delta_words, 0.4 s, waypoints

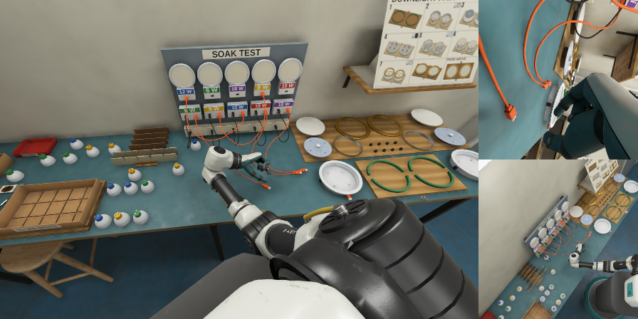R 107 639 454, 72 55 -42, 50 0 86, 13, tips 15 27 125, 15 67 125, 6 44 74, -10 40 66, -22 39 59. Base. Head -36 50. Camera 717, 0 77 64, 100 0 0

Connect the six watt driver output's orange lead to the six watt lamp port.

R down 71 near 1 tipaway 1 cw 1 close 1t500501500i500499501m500500500r500500500l500500500 B500500500
